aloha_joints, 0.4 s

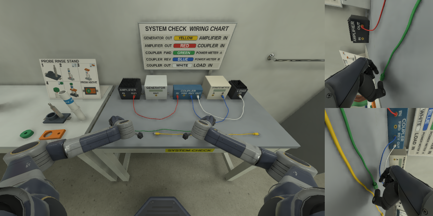R joints 50 58 -99 104 2 -97 36, 500 -297 16, 1 -71 -71, 100 1 0, 12, tips 17 28 107, 18 66 108, 6 44 74, -10 40 66, -21 39 60. L joints 47 65 -104 103 9 -99 45, 496 297 16, -3 71 -70, -100 -3 1, 13, tips 17 -27 106, 17 -66 108, 6 -44 74, -10 -40 66, -21 -39 59. Torso joints 519. Base. Head 0 44. Camera 116 0 564, 72 0 -70, 0 -100 0
[0.827, 1.143, -1.808, 1.798, 0.160, -1.725, 0.784, 0.13, 0.017, -0.027, 0.106, 0.017, -0.066, 0.108, 0.006, -0.044, 0.074, -0.010, -0.040, 0.066, -0.021, -0.039, 0.059, 0.877, 1.020, -1.729, 1.809, 0.033, -1.694, 0.633, 0.12, 0.017, 0.028, 0.107, 0.018, 0.066, 0.108, 0.006, 0.044, 0.074, -0.010, 0.040, 0.066, -0.021, 0.039, 0.060, 0.519, 0.000, 0.000, 0.000, 0.001, 0.767]

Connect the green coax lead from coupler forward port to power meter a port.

[0.824, 1.117, -1.842, 1.763, 0.132, -1.694, 0.811, 0.13, 0.017, -0.028, 0.106, 0.017, -0.066, 0.107, 0.006, -0.044, 0.074, -0.010, -0.040, 0.066, -0.021, -0.039, 0.059, 0.882, 0.992, -1.761, 1.775, 0.003, -1.659, 0.655, 0.12, 0.017, 0.028, 0.107, 0.018, 0.066, 0.108, 0.006, 0.044, 0.074, -0.010, 0.041, 0.066, -0.021, 0.039, 0.060, 0.519, 0.000, 0.000, 0.000, 0.001, 0.767]
